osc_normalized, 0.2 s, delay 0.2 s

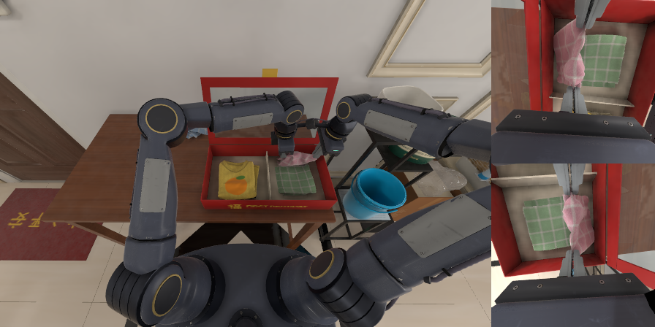R 467 -261 120, 10 12 -99, 100 -1 10, 2. L 475 -141 113, 8 -12 -99, -100 1 -8, 2. Base. Head 0 54. Camera 46 -1 650, 58 0 -81, 0 -100 0

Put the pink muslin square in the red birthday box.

[-0.087, 0.000, -0.026, 0.001, -0.034, -0.001, 1.00, -0.088, 0.001, -0.029, 0.001, -0.032, 0.000, 0.99, 0.000, 0.000, 0.000, 0.000, 0.000]
